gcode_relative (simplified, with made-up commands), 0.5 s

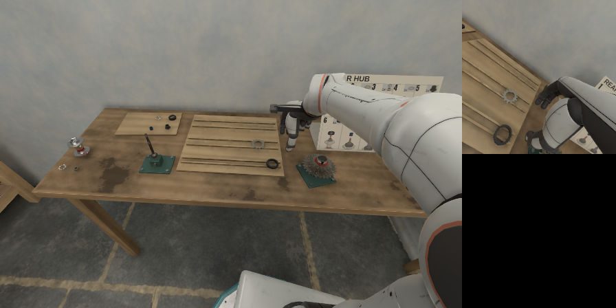R 602 114 110, 0 0 -100, 98 19 0, 71, tips 22 21 177, 33 113 178, 9 113 178, -14 57 94, -30 56 85. Base. Camera 19 177 604, 67 17 -73, 25 -97 0

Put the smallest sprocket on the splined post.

G91 G1 X31.4 Y83.3 Z-24.7 A0.0 B0.0 C0.0 S59.3
M100 (thumb) -0.4 4.9 0.5
M100 (index) 0.0 -8.1 0.0
M100 (middle) -0.1 -7.7 -0.2
M100 (ring) -0.1 -0.2 1.2
M100 (little) -0.1 -0.1 1.2
